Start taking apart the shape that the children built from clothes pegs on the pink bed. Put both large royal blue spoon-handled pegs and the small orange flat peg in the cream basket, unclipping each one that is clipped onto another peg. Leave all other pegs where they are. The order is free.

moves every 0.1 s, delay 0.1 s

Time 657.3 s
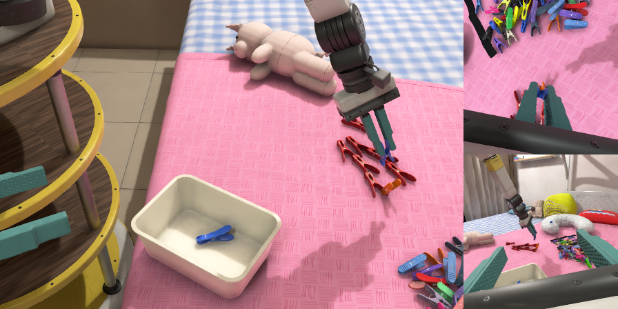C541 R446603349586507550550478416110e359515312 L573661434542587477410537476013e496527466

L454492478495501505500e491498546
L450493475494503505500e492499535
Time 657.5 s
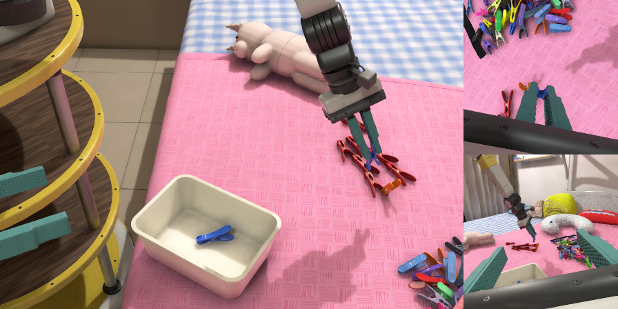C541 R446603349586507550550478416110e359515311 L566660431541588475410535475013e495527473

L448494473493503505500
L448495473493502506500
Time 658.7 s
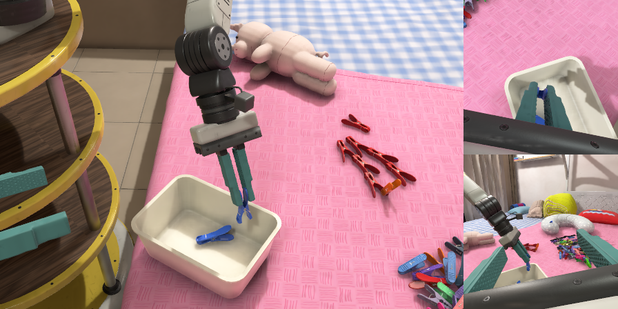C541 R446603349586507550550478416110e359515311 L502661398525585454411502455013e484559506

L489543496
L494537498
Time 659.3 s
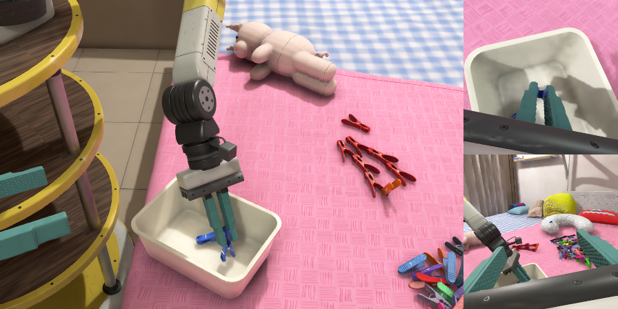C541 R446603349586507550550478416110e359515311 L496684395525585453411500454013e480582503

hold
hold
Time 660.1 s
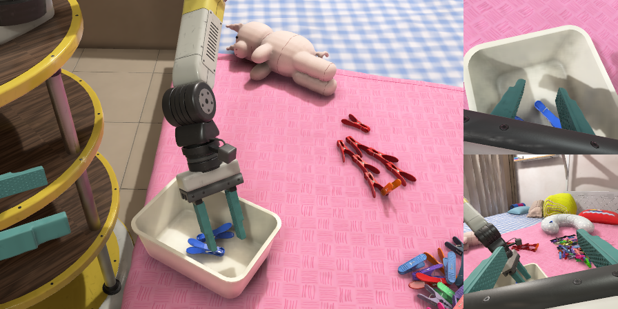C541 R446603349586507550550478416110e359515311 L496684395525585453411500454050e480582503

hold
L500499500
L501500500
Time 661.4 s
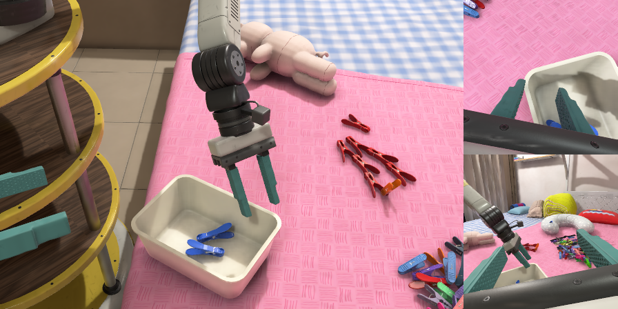C541 R446603349586507550550478416110e359515311 L515670406529585456413505452050e484561507

L547498529502498497500e505480494
L546498529502498497500e507479490
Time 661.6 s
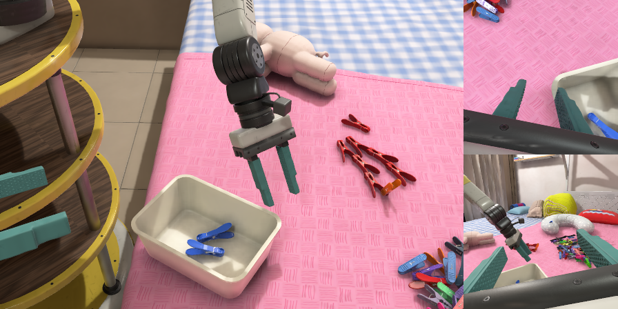C541 R446603349586507550550478416110e359515311 L525669412531585458413507451047e484556506

L545498528502498497500e509479485
L546498529502498498497e511480480
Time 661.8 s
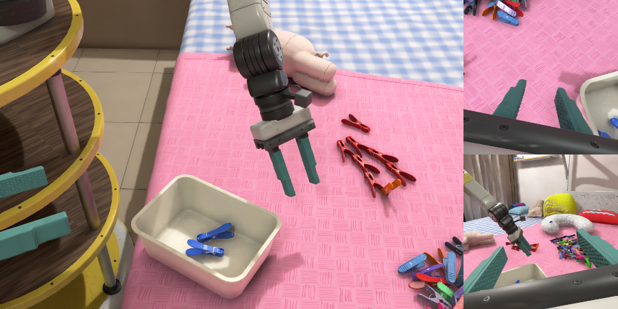C541 R446603349586507550550478416110e359515311 L538669420534585460415510449047e487549503

L546498529502498498500e513480474
L546498529502498497500e515479464
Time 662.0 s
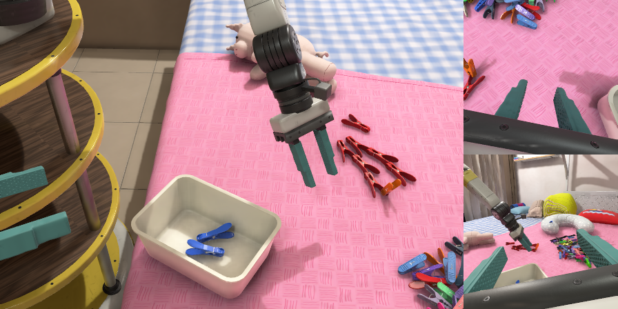C541 R446603349586507550550478416110e359515311 L549669426536585461415512448044e489544497

L546499528502498497500
L546500527502498497500
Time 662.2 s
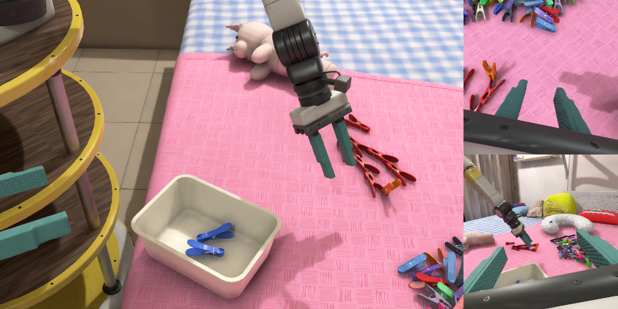C541 R446603349586507550550478416110e359515311 L559669432538585463416514447044e493540488

L546504524502498497500
L543509518502499497500
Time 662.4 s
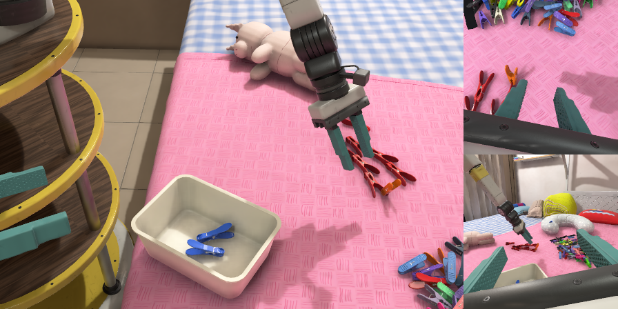C541 R446603349586507550550478416110e359515311 L567669437540585464417516446044e494539483

L530514507502499498500
L516516500
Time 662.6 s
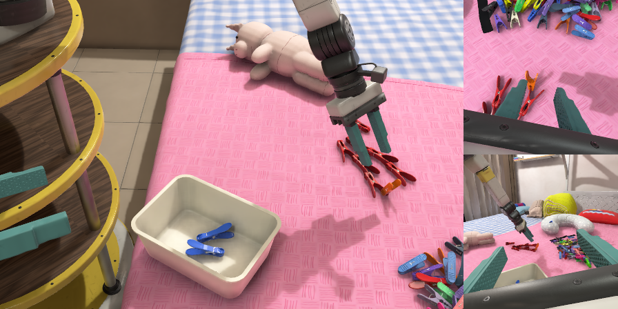C541 R447603349586507550550478416110e359515312 L579672441542584465418519446044e498546470

L506511499
hold
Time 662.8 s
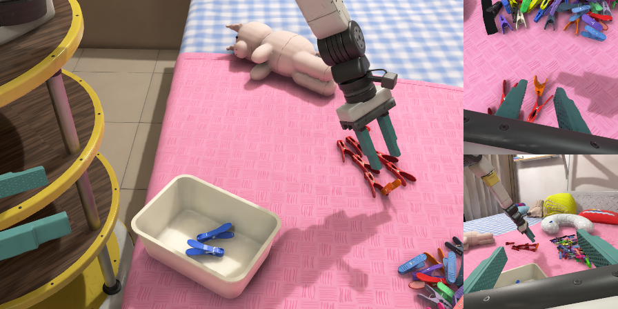C541 R446603349586507550550478416110e359515312 L581675441542584466418519446044e498548468

hold
hold
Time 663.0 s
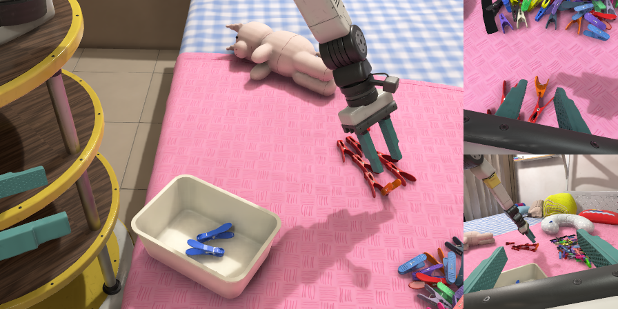C541 R446603349586507550550478416110e359515312 L582676441542584466418519446044e498550468

hold
L499499500
L501504498501501499500
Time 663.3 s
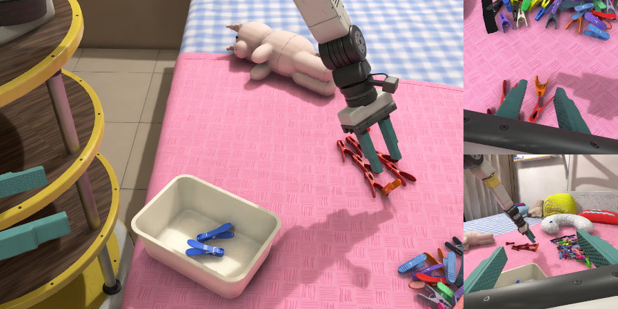C541 R446603349586507550550478416110e359515311 L582676441542584467418519445044e498550468

L505513493502504499500
L508519491503505499500
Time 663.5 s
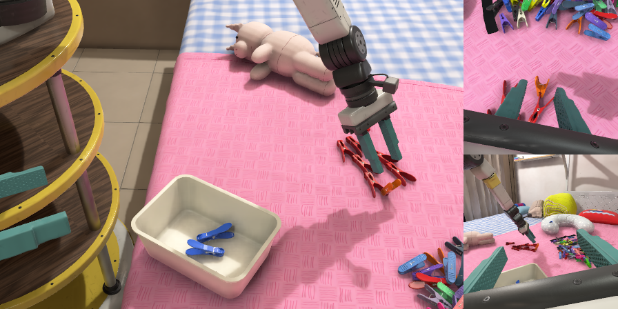C541 R446603349586507550550478416110e359515311 L582677441543584467418520446044e498551468

L509520490502504499500
L509518492501502500484
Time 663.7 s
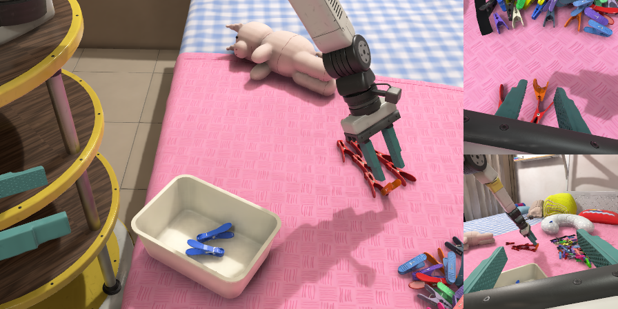C541 R446603349586507550550478416110e359515311 L584681438542585467416521450044e498557463

L508516493
L504511495500500499479
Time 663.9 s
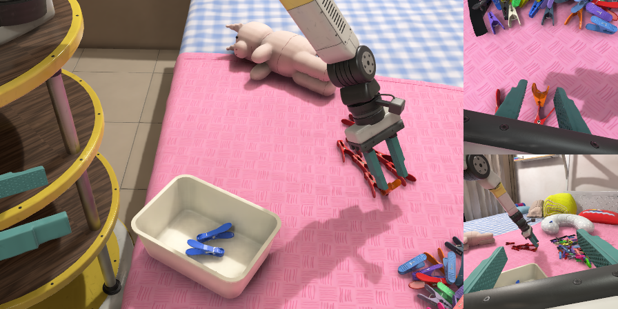C541 R447603349586507550550478416110e359515312 L587686437541585467415522452044e498564459

L499504497
L498498499500499499488
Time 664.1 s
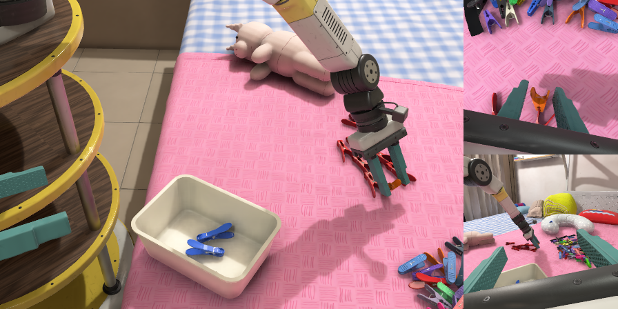C541 R447603349586507550550478416110e359515312 L588689435541585467415522452025e497569457

L496498499
L496498499500500500490
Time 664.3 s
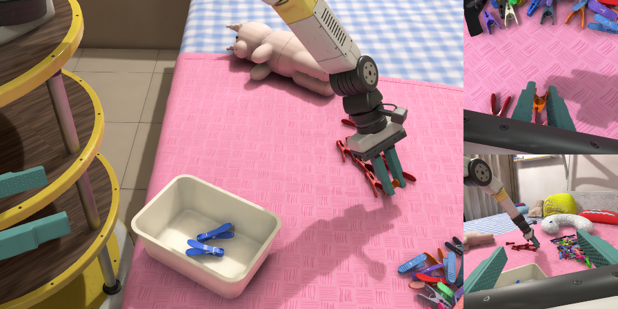C541 R446603349586507550550478416110e359515312 L587689435541585467416522451020e497568458

L497498499
L497498499
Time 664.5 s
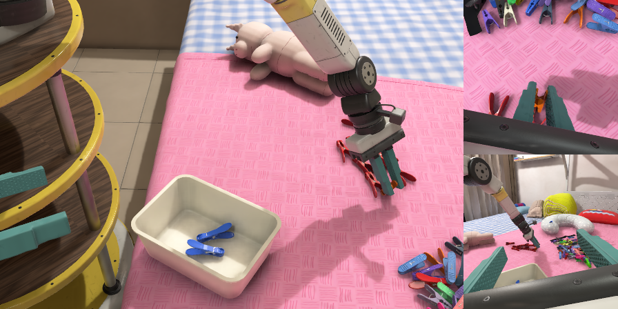C541 R446603349586507550550478416110e359515311 L587689435541585467416522451017e497567458

hold
L498498500500500500493
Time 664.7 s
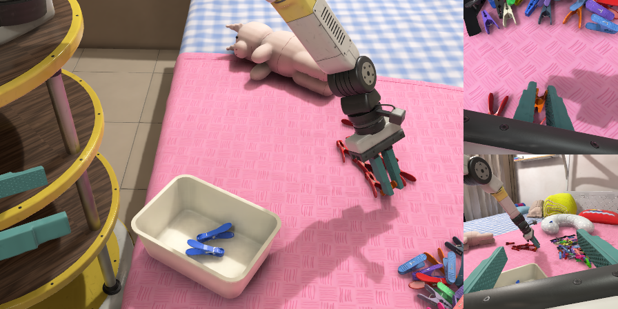C541 R446603349586507550550478416110e359515311 L586689434541585467416522451016e497567458

hold
hold
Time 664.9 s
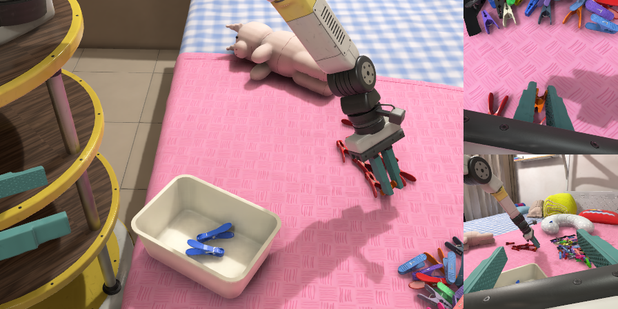C541 R446603349586507550550478416110e359515311 L586688434541585467415522451016e497567458

L499498500
L498491500
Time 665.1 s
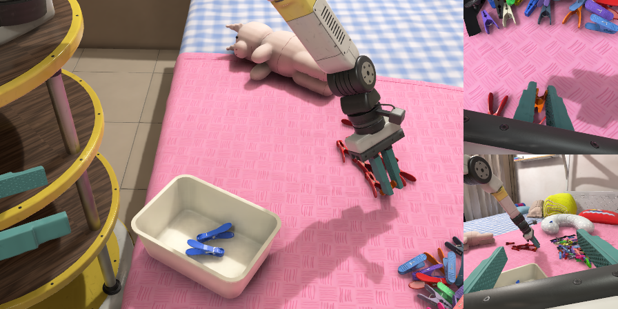C541 R446603349586507550550478416110e359515311 L586688434541585467415522451016e497567458

L497483499
L496478499
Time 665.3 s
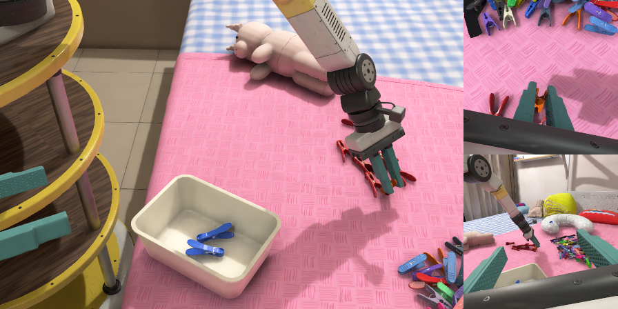C541 R446603349586507550550478416110e359515311 L586685434541585467416522451016e498562459

L496475498
L495470498
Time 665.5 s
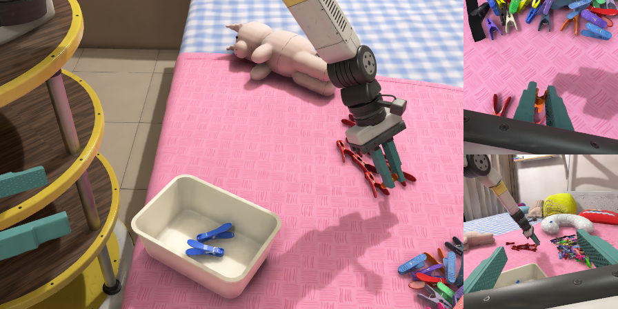C541 R446603349586507550550478416110e359515311 L585680434542585467416522451016e498556459

L495468498
L495473499
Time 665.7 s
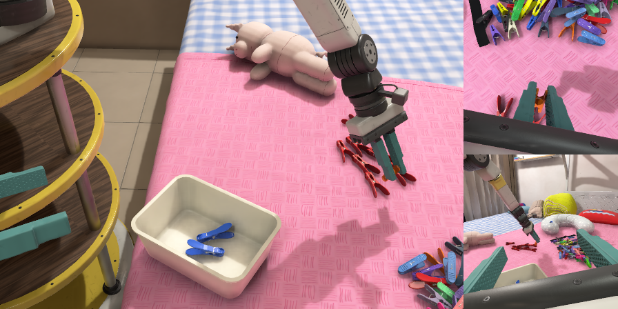C541 R446603349586507550550478416110e359515311 L585675433542585467416522451016e499552460

L496481499
L498489499
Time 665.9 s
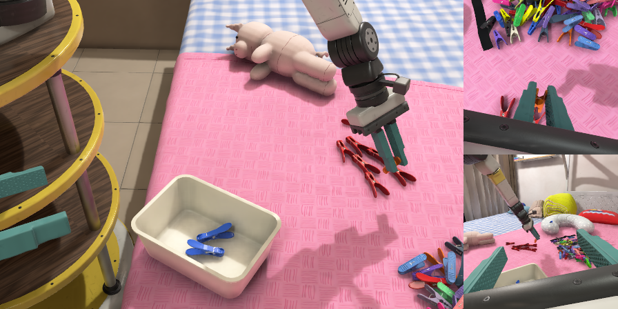C541 R446603349586507550550478416110e359515311 L584669433541585467416522451016e498544461

hold
hold
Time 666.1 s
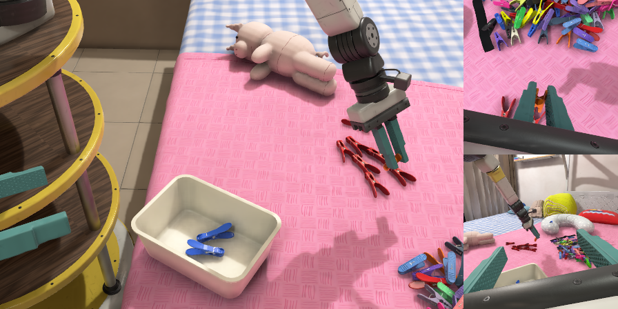C541 R446603349586507550550478416110e359515311 L584668433541585467415522451016e498543461

hold
L487497498
L473494495500499500500
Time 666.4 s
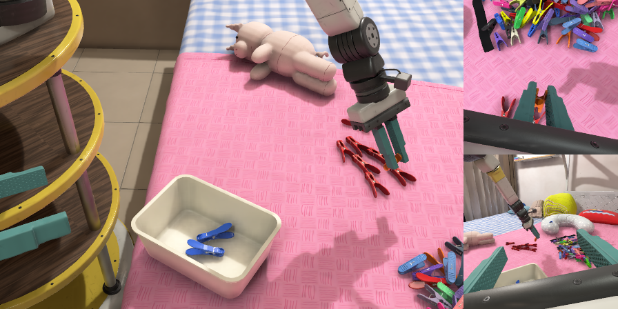C541 R446603349586507550550478416110e359515311 L583668433541585467415522451016e498541462

L461492492499498501500
L452492490498499502500
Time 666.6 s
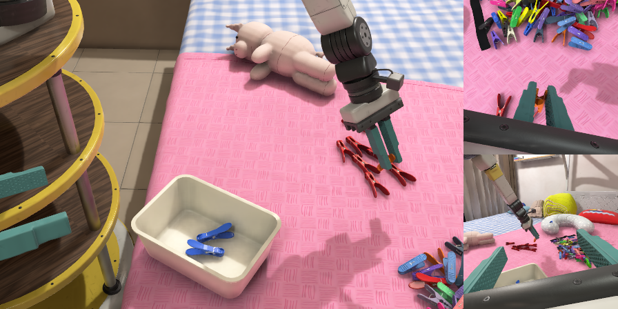C541 R446603349586507550550478416110e359515312 L576666431542585468416522450016e497537470

L448492488498499502500
L448491487498498502500e482511559
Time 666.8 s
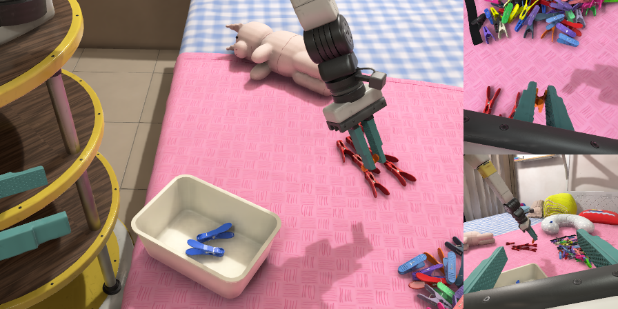C541 R446603349586507550550478416110e359515312 L568665430541585467416521449016e495536478

L448490486498497502500e483512546
L447491486497496502500e484513536
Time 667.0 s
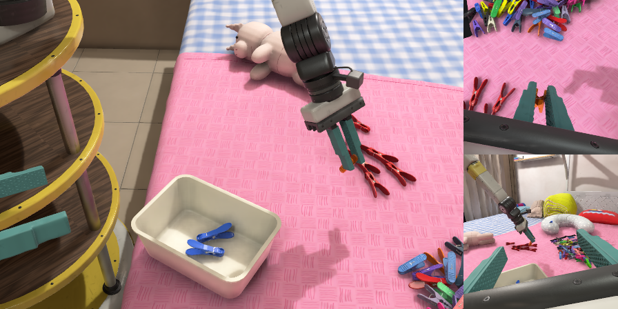C541 R446603349586507550550478416110e359515311 L554663426540585467417519447016e489540497

L447494487497496503500e486515530
L447495487497496503500e487517525
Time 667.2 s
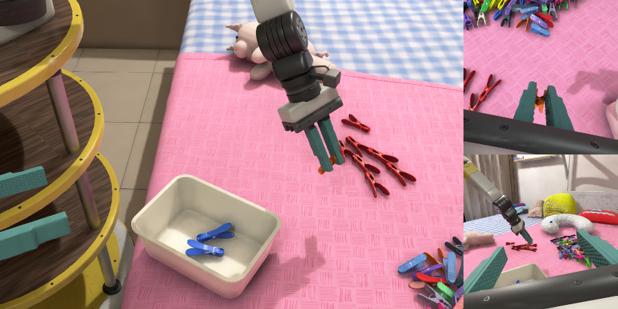C541 R446603349586507550550478416110e359515311 L545662424540585467418517445016e487541501

L447496487497495503500e488519520
L447496488497495503500e489521517
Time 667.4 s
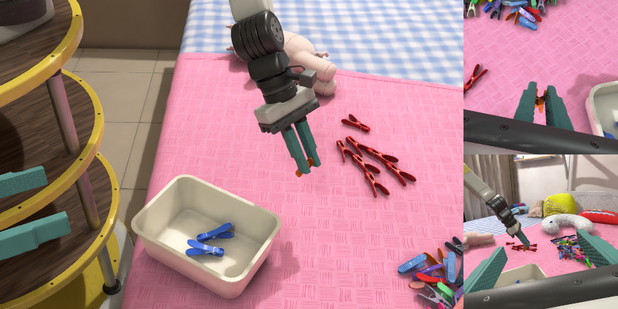C541 R446603349586507550550478416110e359515311 L531660420539586466420513441016e483547509

L447498488497495503500e490523514
L447499487497495503500
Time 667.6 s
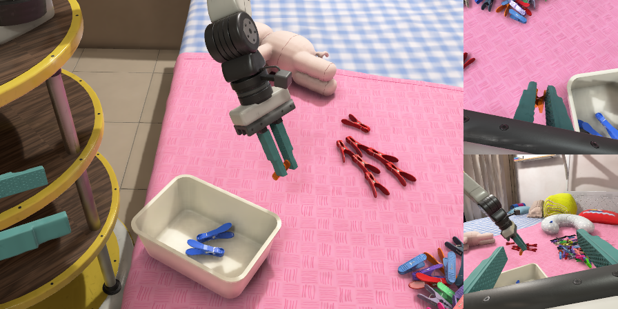C541 R446603349586507550550478416110e359515311 L519660418539586466422510438016e480552513

L447500487497496503500
L447502488497496503500
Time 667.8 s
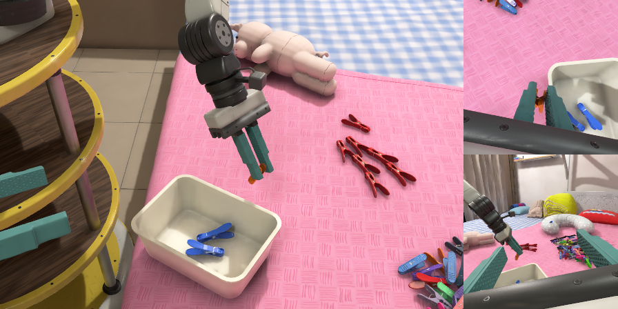C541 R446603349586507550550478416110e359515311 L508660415538586465425507435016e478558515

L448508488497495503500
L451516488497495503500e489549498
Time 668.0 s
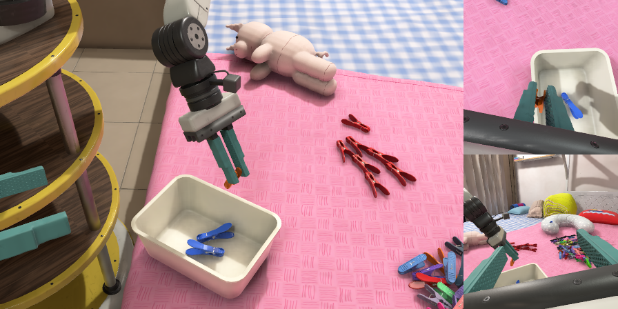C541 R446603349586507550550478416110e359515311 L499660413537586465426505433016e477562515

L463530491498497502500
L476542495499498501500
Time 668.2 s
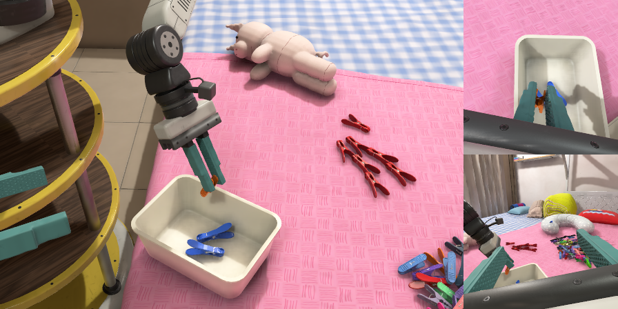C541 R446603349586507550550478416110e359515311 L488663410537586464429501430016e475572515

L486544497
L493540499
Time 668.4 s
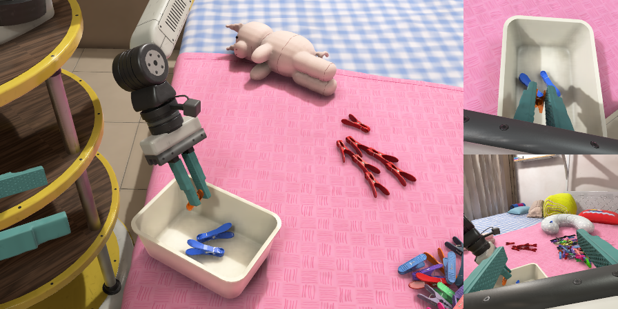C541 R446603349586507550550478416110e359515311 L483673409537586464430500429016e472583514

L497531500
L499521500500500500525
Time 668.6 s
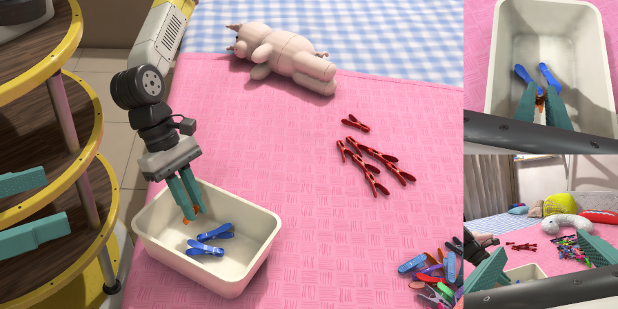C541 R446603349586507550550478416110e359515311 L481682409537586464430500428016e470589513

L499511501
hold
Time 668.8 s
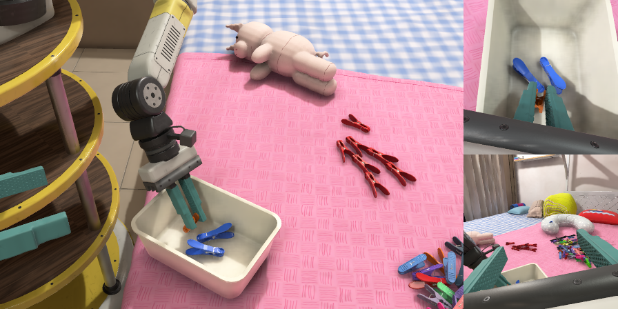C541 R446603349586507550550478416110e359515311 L481687409537586464430500428016e468593512

hold
hold
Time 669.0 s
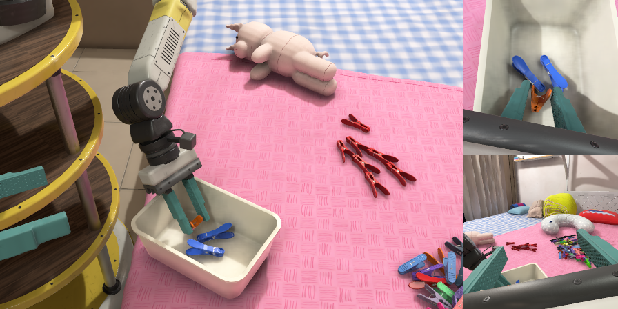C541 R446603349586507550550478416110e359515311 L481688409537586464430500428041e468593512

hold
hold
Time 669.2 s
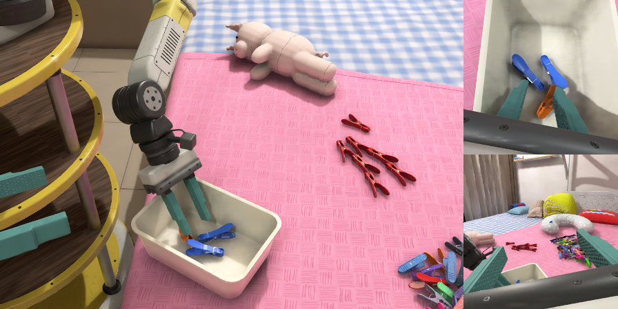C541 R446603349586507550550478416110e359515311 L481688409537586464430500428041e468593512

hold
hold
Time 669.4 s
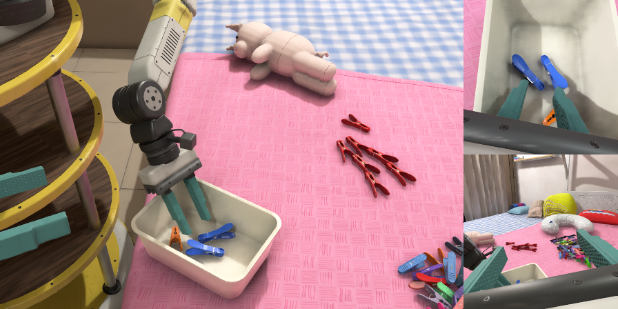C541 R446603349586507550550478416110e359515311 L481688409537586464430500428041e468593512

hold
L500487500
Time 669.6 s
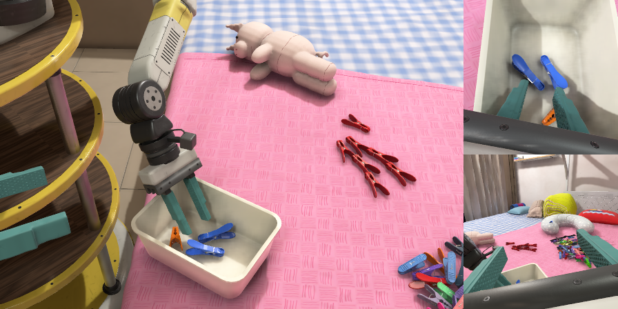C541 R446603349586507550550478416110e359515311 L481688409537586464430500428041e468593512

L499474500e504487504
L498462502
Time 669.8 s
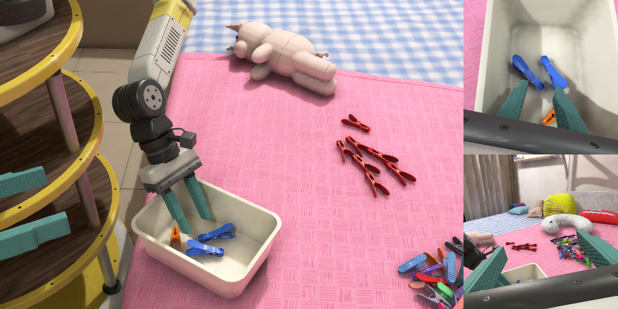C541 R446603349586507550550478416110e359515311 L481684409537586464430500428041e469590513

L495455504500500500540
L491454508
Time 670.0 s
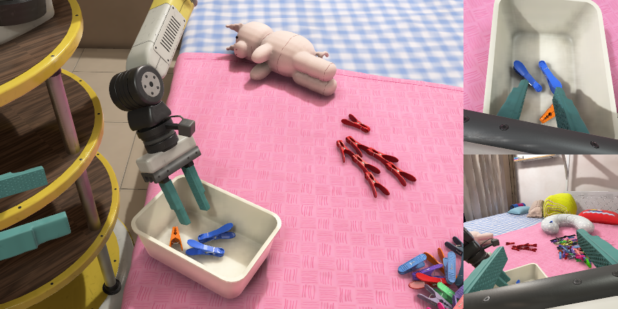C541 R446603349586507550550478416110e359515311 L480675409537586464430500428041e471584515

L489458511500500500540
L489467511500500500540e498480512
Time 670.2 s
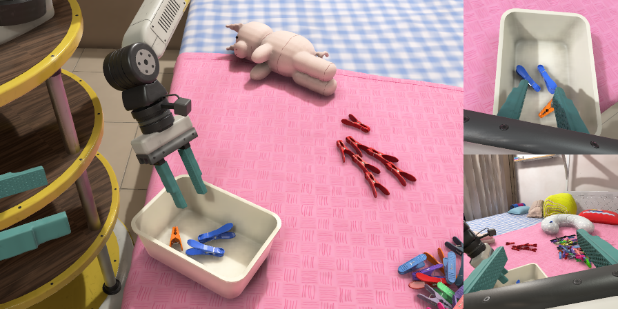C541 R446603349586507550550478416110e359515311 L478665411537586464430500429053e471577518

L492478508500500500536
L495490504
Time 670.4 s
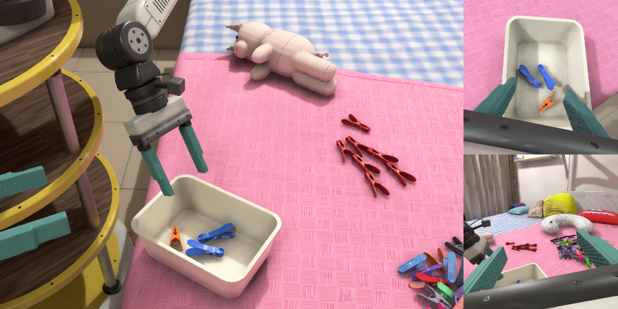C541 R446603349586507550550478416110e359515311 L476659413537586464430500429093e471574520

hold
hold
